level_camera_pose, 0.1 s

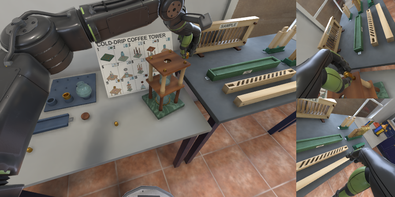R 531 212 409, 0 100 -1, 66 0 75, 96, tips 15 -12 123, 21 106 124, 4 106 125, -13 107 122, -28 104 102. L 145 275 462, 7 100 7, -74 10 -67, 10, tips 14 -34 123, 24 -59 125, 5 -59 124, -10 -43 56, -22 -42 51. Base. Camera 1303, 0 75 66, 100 0 0
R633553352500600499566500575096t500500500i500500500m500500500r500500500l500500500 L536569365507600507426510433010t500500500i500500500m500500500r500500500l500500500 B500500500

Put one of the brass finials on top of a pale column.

L536572365507599509426511434000t500487496i499506498m500507497
